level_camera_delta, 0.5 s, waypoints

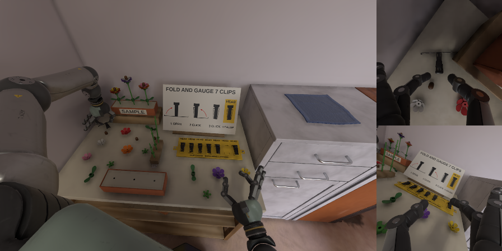R 171 525 256, -16 -2 99, 87 -48 13, 44, tips 0 -32 145, 23 100 131, 0 30 147, -23 103 129. L -479 583 628, -15 98 13, 85 6 52, 33, tips 0 27 145, 23 -102 129, 0 -25 147, -23 -102 129. Base. Head 23 44. Camera 1417, 0 70 72, 100 0 0

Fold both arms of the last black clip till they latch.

R500500500500500500501t500500500i500503497m500500500r500500501 L499519497501489501496t500498500i500499500m500503499r500500500 B500500500
